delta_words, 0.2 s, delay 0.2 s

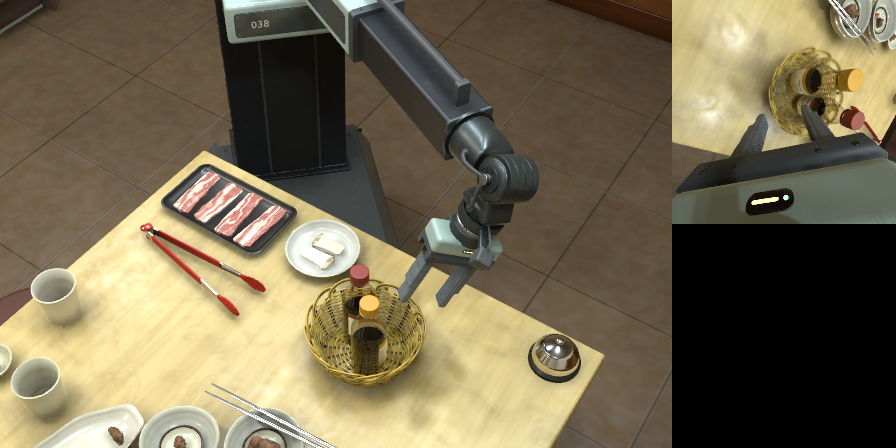R 120 1088 828, -40 91 -8, -90 -41 -15, 56. Camera 1220, -1 74 67, 100 2 0

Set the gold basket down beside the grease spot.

R up 47 tipaway 0
